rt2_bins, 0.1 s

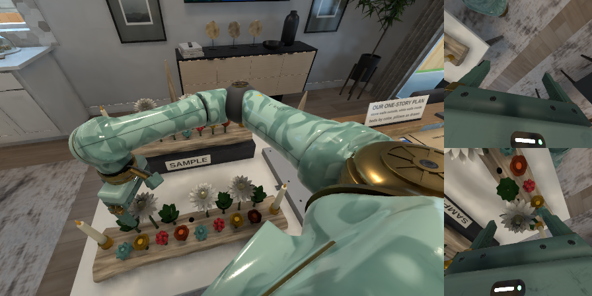R 410 -55 196, 0 0 -100, -64 77 0, 96. L 326 424 309, 0 0 -100, 0 100 0, 110. Base. Head -43 44. Camera 107 -56 605, 52 -49 -70, -68 -73 0

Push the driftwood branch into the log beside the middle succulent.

0 127 118 136 128 128 126 32 128 128 128 128 128 128 0 128 128 128 128 128
